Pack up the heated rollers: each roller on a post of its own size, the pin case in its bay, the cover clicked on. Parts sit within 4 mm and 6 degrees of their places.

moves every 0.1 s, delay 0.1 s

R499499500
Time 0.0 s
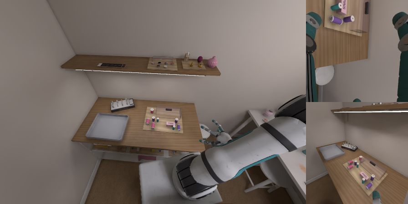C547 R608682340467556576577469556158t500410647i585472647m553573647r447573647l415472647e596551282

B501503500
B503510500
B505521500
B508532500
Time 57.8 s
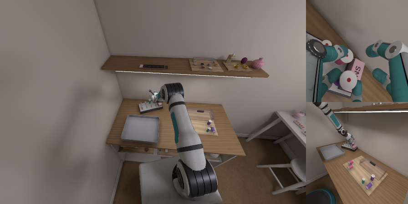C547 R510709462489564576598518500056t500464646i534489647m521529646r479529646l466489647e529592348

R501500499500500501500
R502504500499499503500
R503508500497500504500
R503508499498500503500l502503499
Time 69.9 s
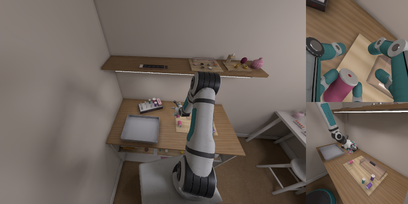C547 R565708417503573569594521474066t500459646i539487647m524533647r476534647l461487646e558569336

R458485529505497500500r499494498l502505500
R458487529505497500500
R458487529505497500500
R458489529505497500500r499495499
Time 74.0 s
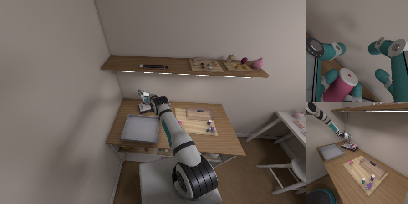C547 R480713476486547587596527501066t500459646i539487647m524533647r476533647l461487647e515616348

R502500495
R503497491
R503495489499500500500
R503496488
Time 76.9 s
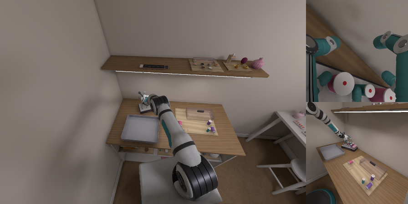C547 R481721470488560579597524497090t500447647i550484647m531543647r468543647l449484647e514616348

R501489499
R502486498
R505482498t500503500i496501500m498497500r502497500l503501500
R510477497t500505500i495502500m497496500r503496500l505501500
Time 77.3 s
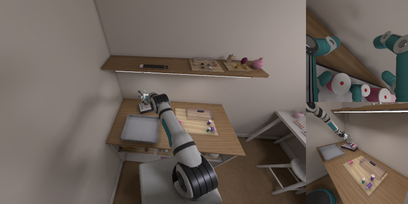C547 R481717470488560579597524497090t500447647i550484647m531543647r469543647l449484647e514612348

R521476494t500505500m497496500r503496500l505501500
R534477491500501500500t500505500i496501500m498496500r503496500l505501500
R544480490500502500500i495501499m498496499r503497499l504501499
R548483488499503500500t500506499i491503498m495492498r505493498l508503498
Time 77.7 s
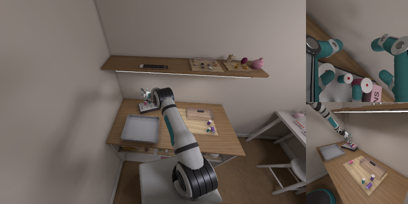C547 R491707467488560579597524496079t500453647i545485647m528538647r472538647l455485647e519600347

R550487487499503500500t500501500i499501500m499499500r501499500l501500500
R551490487500503500500t500499500i502500501m501502501
R551492486500503500500i504499501
R551493486500503500500i502499500
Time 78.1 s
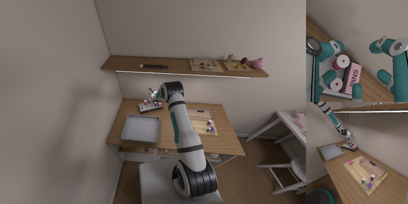C547 R510702463491560579597524492073t500455646i542487647m526535646r474536646l458486646e528588346

R551494485499503500500
R551495485499503500500
R539496488500502500500
R519498494
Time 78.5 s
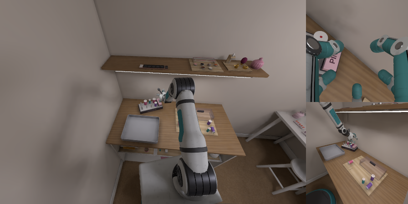C547 R534700456495561579596525488075t500454646i544486647m527537647r474536646l457486646e539581345

hold
hold
hold
hold
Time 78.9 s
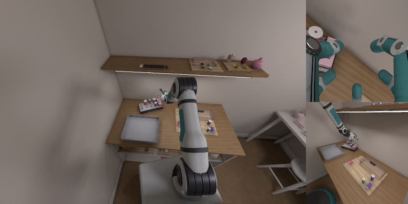C547 R536700455495561579596525488075t500454646i544486647m527537647r474536646l457486646e541580344

hold
R500499499
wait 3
R521498492500501500500
R542497485500502500500
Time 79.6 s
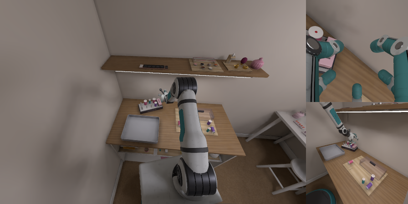C547 R536700455495561579596524488075t500454646i544486647m527537647r474536646l457486646e541580344

R552498482500503501500
R551499483500503500500
R550499483500503500500
R549499482500503500500
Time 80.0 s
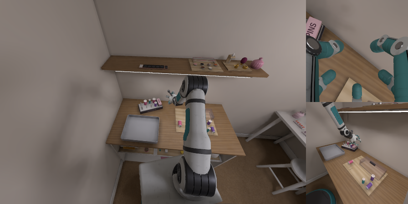C547 R558699448498561579596524484075t500454646i544486647m527537647r474536646l457486646e551577342

R549500481499503500500
R549501481500503500500
R549502481500503500500
R549502480
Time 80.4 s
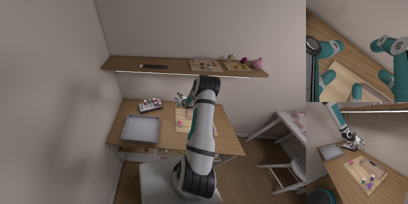C547 R576700441501561579595525480075t500454646i544486647m527537647r474536646l457486646e563575339

R548502480500502500500
R548503479500503500500
R547504479499503500500
R547504479500503500500
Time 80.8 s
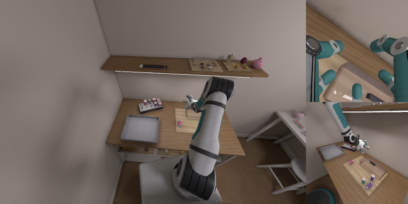C547 R600702432504561579594525476075t500454646i544486647m527537647r474536646l457486646e574575335

R547505479500503500500
R547506478500503500500
R546507478500503500500
R546508477500503500500
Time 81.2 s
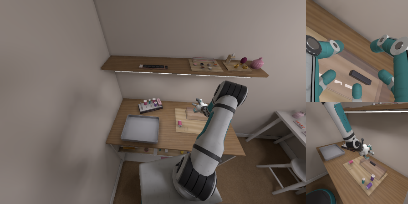C547 R620705423507561579593525472075t500454646i544486647m527537647r474536646l457486646e586578331

R546509477500503499500
R545511477
R543513478499502500500
R541516478499503500500
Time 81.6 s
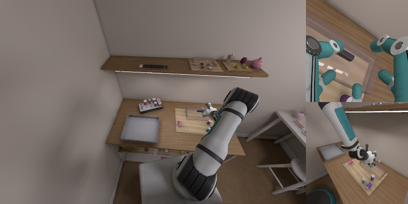C547 R640710413510562578592525469075t500454646i544486647m527537647r474536646l457486646e597583326

R534518481
R526519485
R516517490500501500500
R507513494
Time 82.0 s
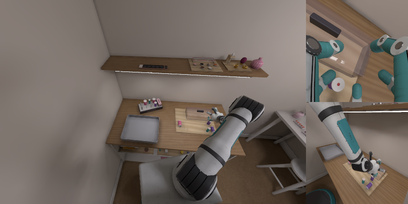C547 R654718406511562578591525467075t500454646i544486647m527537647r474536646l457486646e605592322

R501507498
hold
hold
hold
hold
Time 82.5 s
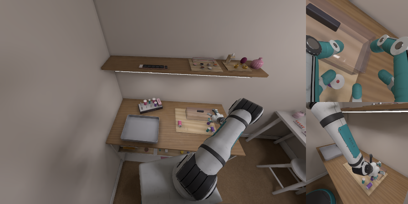C547 R655721406512562577591525466075t500454646i544486647m527537647r474536646l457486646e607595321

hold
R498498499
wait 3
R499504498501500500500
R499510498501500499500
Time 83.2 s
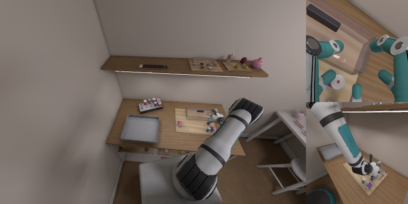C547 R655721406512562577591525466075t500454646i544486647m527537647r474536646l457486646e607595322

R499515498
R498517499
R498518499
R499515499t500501500i498501500m499498500r501499500l501501500
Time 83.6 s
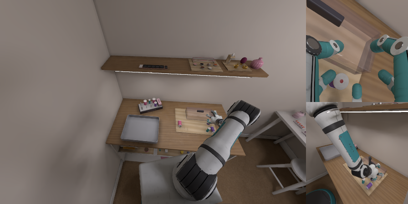C547 R655727406512562578591524467075t500454646i544486647m527537647r474536646l457486646e608601322

R499510499t500505500i495502500m497495500r503496500l505502500
R500506499t500508500l508503500
R500503498t500504500i495501500m497496500r503496500l504501500
R499502497t500504500i495501500m496496500r503496500l504501500
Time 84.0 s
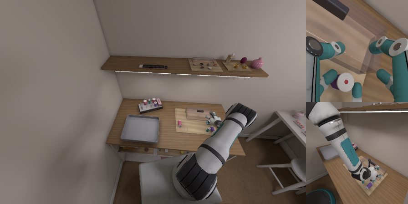C547 R655733406512562578591524467067t500459646i540487647m525534647r476534646l461487646e609606323

R499501497t500503500i495501500l503501500
R499501497i496501499m497496498r502497499l504502499
R499501497t500503499i496501499m497496498r502497499l505502499
R499501498t500503499i497501499m498496499r502496499l505502499
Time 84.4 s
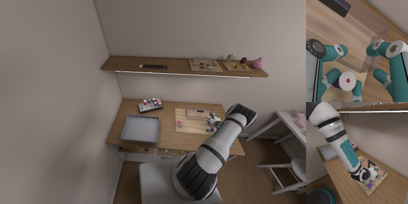C547 R655734405512562578591524467058t500463646i535488646m521530646r479530646l465488646e609606323

R499500498
Rt500502500i498501500
Rt500498501i502500501m502503501r498500501l498501501
Rt500498501r497500501l497501501
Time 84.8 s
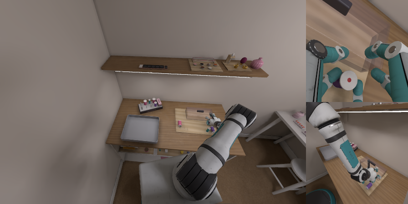C547 R655734405512562578591524467051t500466646i532489646m519526645r481529646l468488646e609607323

R499498499r497500501
R499497499l497502501
R499494499
R499491499r498499500
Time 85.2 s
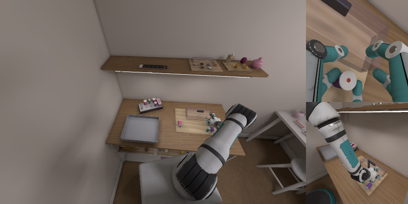C547 R655734405512562578591524467056t500464646i534489646m521529646r479530647l466488647e609606323

R499487499
R499484499r499498500l501502499
R500482499r500498500
R499484499l502502499
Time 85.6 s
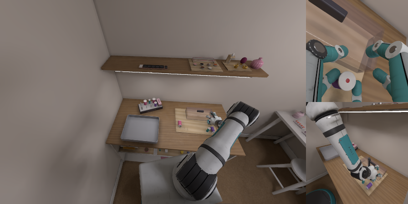C547 R654728404512562578591524467057t500464646i534489646m521529646r477530647l464489647e608602322

R500486499r501497500l502502499
R499490499
R499493499r501497499l503502499
R499497499
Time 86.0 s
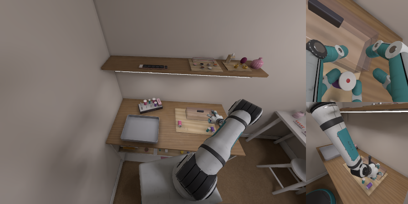C547 R655724405512562578591524466057t500464646i534489646m521529646r478530648l464489647e608597322

Rr501497499
Rl503502499
R499498499
R498493500r500497499
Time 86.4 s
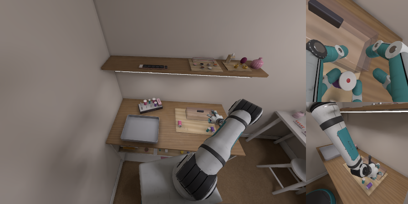C547 R655723405512562578591524467056t500464646i534489646m521529646r479530647l465489647e608597322

R495486501
R487480505
R478477509r500497499
R469475513
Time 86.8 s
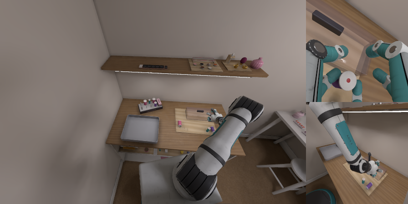C547 R651717406512561578591524467056t500464646i534489646m521529646r479529647l466488646e605592322

R462476517500499500500
R458479519500498500500
R456482519500498501500
R454484519500498501500r499497499l502503499
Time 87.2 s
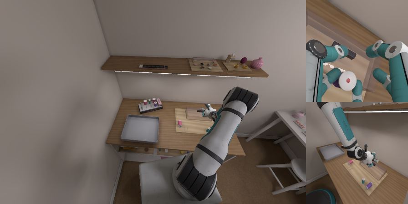C547 R637709413511562578592524468056t500464646i534489646m521529646r479529646l466488646e596582326

R454486518500498500500
R453488518500498500500
R453488518r499497500l502504500
R453489518501498500500
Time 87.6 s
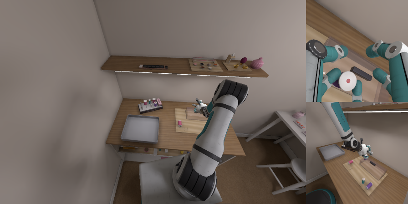C547 R615703423509562578592524470056t500464646i534489646m521529646r479529646l466488646e585576330

R453490518
R453491517500498500500
R453491517500498500500l501503499
R452492516500498500500
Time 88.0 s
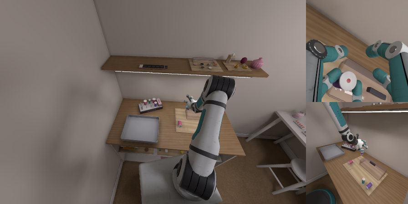C547 R595699431507562578593524473056t500464646i534489646m521529646r479530647l466489647e573572334

R452493516500498501500r500496499
R452494516500498501500
R452495516500498500500
R451495515500498500500r500496499
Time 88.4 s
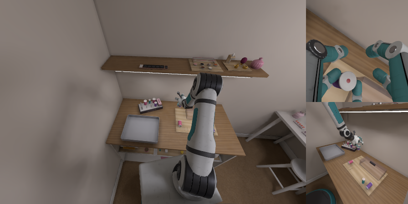C547 R574697438505562578594525475056t500464646i534489646m521529646r479530647l466489647e561571337

R451495515500498500500
R452496514500498500500
R452498513r500496499
R452498513501498501500
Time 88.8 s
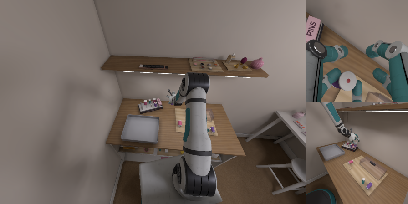C547 R553695445503562578594525477056t500464646i534489646m521529646r479529647l466489647e549571339

R451500513
R451501513500498500500
R451501512500498500500
R452503511500498500500
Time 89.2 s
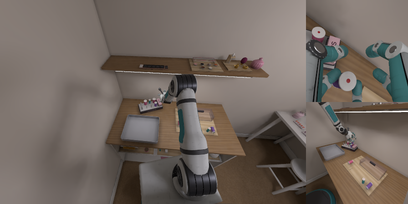C547 R531696451501562579595525480056t500464646i534489646m521529646r479529646l466489647e538574341

R452505511500498500500
R453509511500498501500
R455511510500498501500r500495499
R462515508
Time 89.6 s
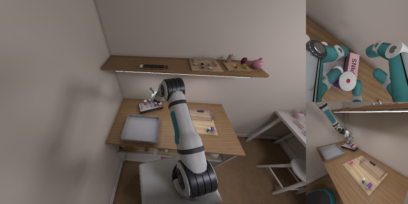C547 R510700456498562578595525482056t500464646i534489646m521529646r479529646l466489647e527581343

R471517505501499500500r500495500
R484516502
R494512501l502503499
R499507500r499496499
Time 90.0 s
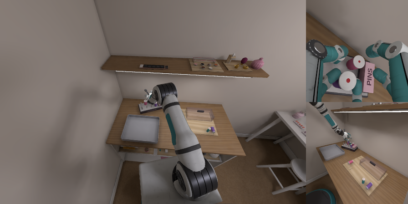C547 R499707459498562579595525483056t500464646i534489646m521529646r479529647l465489647e520590345

hold
hold
hold
Rl503504499
hold
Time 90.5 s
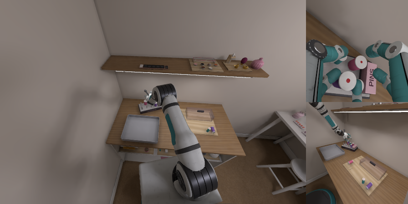C547 R499708459497562579595525483056t500464646i534489646m521529646r479529647l466489647e520592346

R503499499
R504499499
hold
hold
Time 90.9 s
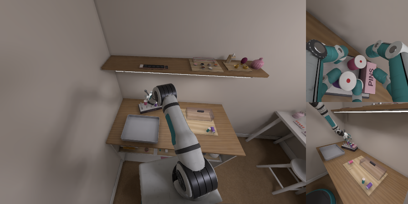C547 R500708459497562579595525483056t500464646i534489646m521529646r479529647l466489647e520592346

Rr499496498
hold
R500503498499500499500
R499509497498500498500
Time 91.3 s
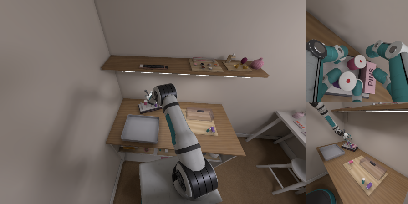C547 R499708459497562579595525483056t500464646i534489646m521529646r479529646l466489647e520592346

R499510498498500499500
R500506499
R501504499r499496500l502504500
R502506499
